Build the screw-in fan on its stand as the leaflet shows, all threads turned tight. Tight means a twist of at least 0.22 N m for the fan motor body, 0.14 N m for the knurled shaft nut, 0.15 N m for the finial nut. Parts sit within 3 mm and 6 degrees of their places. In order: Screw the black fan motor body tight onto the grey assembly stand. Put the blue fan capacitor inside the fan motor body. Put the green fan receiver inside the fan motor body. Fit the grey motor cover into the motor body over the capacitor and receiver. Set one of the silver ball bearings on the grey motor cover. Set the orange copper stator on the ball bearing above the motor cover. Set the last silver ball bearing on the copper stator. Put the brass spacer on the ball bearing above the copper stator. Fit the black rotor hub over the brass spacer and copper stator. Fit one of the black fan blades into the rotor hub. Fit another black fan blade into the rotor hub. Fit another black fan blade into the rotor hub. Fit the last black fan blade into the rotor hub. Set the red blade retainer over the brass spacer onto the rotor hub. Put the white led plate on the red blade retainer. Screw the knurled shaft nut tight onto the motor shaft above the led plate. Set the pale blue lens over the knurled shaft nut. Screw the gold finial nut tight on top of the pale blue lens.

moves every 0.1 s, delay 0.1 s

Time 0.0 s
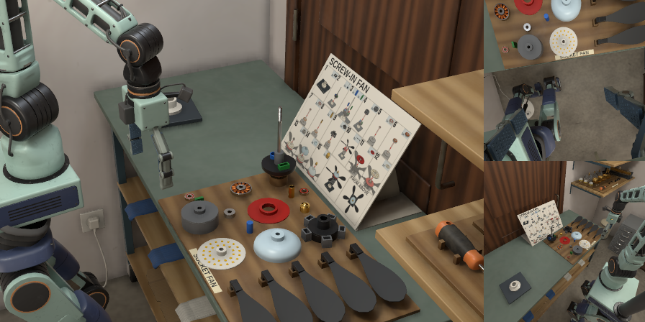C533 R448716572501600500549500413138e376611610

hold
R500497500
R500490500e500491500
R500482500e500482500
R501477500e499478500
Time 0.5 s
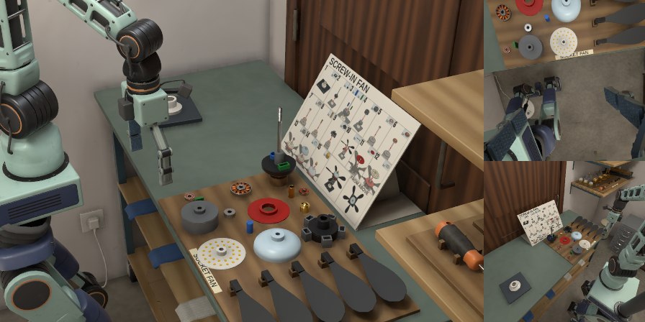C533 R448712572501600500549500413138e376610610

R500475500e499479501
R500477500e499479501
R500482500e501480499
R500487500e503480498
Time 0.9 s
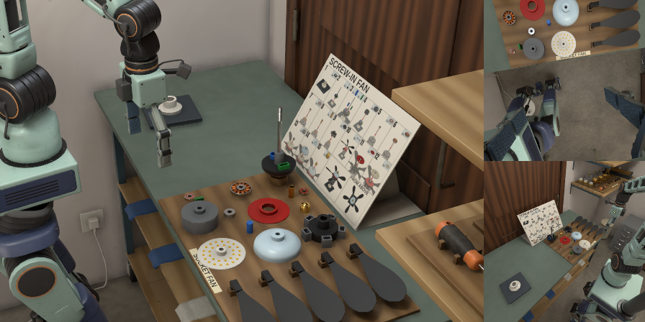C533 R448702572501600500549499413138e375600610

Re502488499
hold
hold
hold
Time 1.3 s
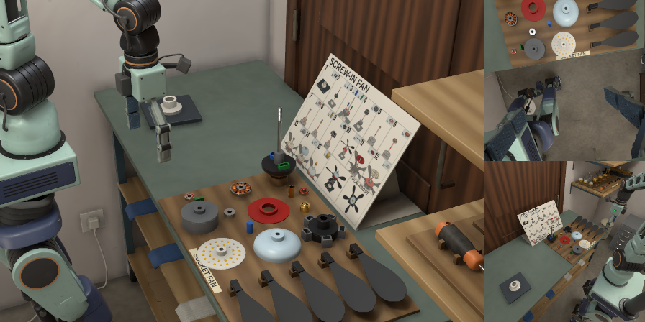C533 R448700572501600500549500413138e376595610

hold
B501499500
B505494500
B511486500
B517478500
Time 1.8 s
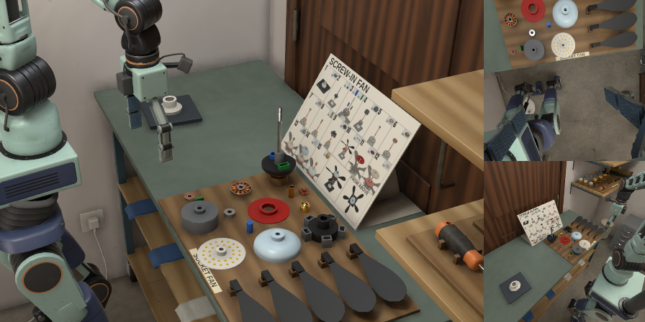C533 R450700571501600500549499413138e377595610

B520475500
B518477499
B513484499
B506493500
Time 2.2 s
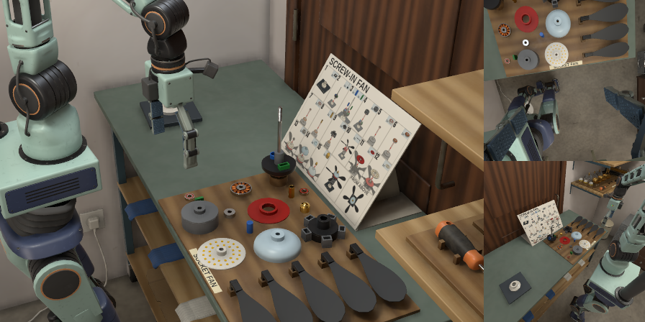C533 R462700566500600500549500413138e389595605

hold
hold
hold
hold
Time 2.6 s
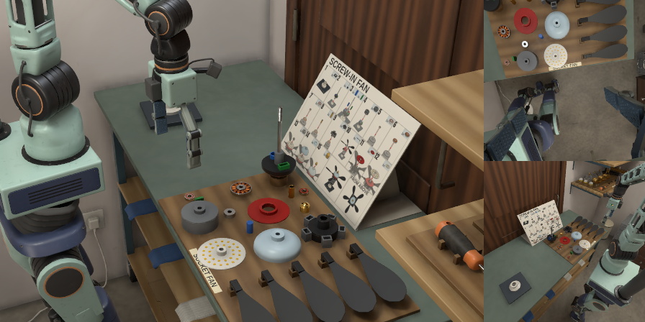C533 R463700566501600500549499413138e391595604

hold
hold
R504500506500498500460
R509501514500496500460
R517502527500492500460
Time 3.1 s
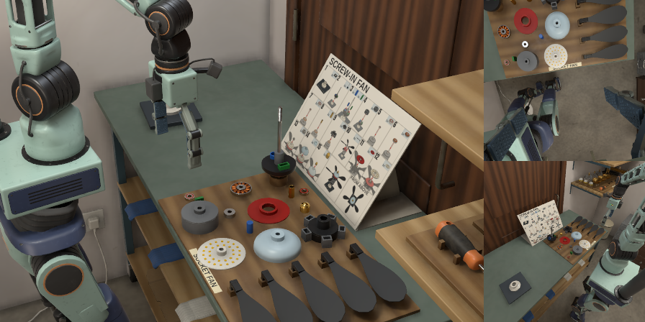C533 R463700567501600500550500413138e391595604

R524503538500489500460
R529504546500486500460
R531504549500485500460
R532504551500485500460
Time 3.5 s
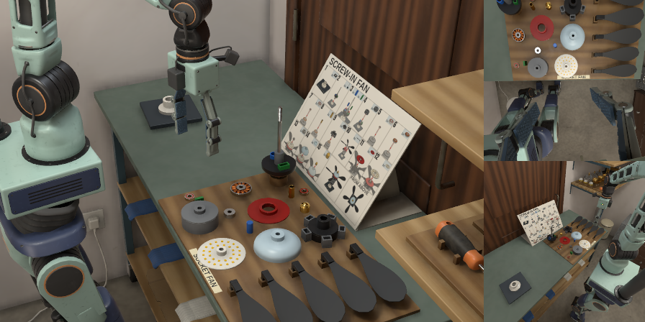C533 R473701582500600499563499423092e395595603

R533503552501484500464
R533503550501484500500
R533504551501485499500
R532504552501485499500
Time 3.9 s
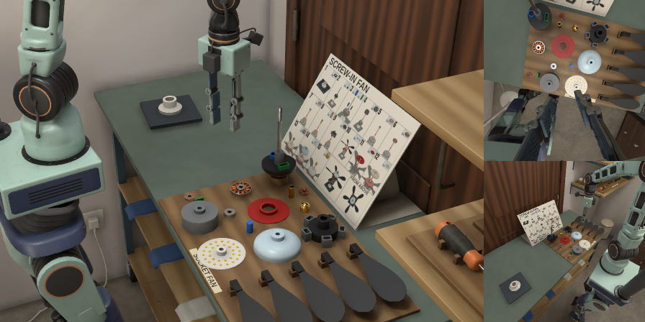C533 R488703605499600499580500440041e408597602

R532504552501484499500
R533504551500485500500
R533504551500485500500
R533504552501484499500
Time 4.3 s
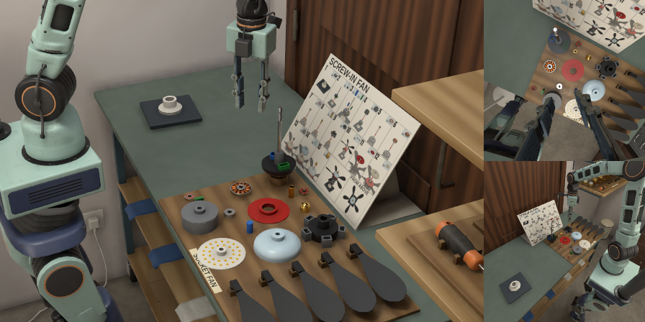C533 R502704628499600499592500460041e424601605

R532505550501485499500
R528510543501487499500
R522516534501489499500e529521511
R512518518e518513505
